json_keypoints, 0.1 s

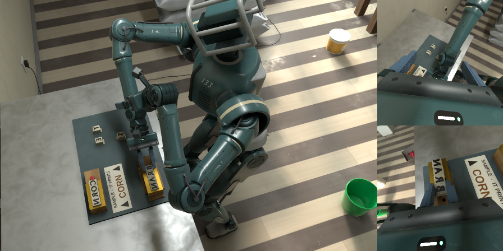R 369 148 73, 0 78 -63, 100 1 0, 27. L 372 50 349, 36 -65 -66, -92 -37 -13, 110. Base. Camera 440 861 1231, -19 -58 -79, -95 30 0
{"right": {"points": [369.7, 54.6, 148.7, 345.7, 147.4, 72.8, 392.7, 147.8, 73.0]}, "left": {"points": [328.3, 129.0, 429.2, 311.9, 26.4, 340.7, 431.4, 74.5, 358.2]}, "base": [0.0, 0.0, 0.000]}

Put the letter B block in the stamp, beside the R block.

{"right": {"points": [369.8, 54.0, 148.8, 340.3, 147.3, 73.4, 398.6, 147.8, 73.8]}, "left": {"points": [328.2, 129.0, 429.2, 311.8, 26.5, 340.6, 431.3, 74.6, 358.2]}, "base": [-0.1, 0.1, 0.000]}
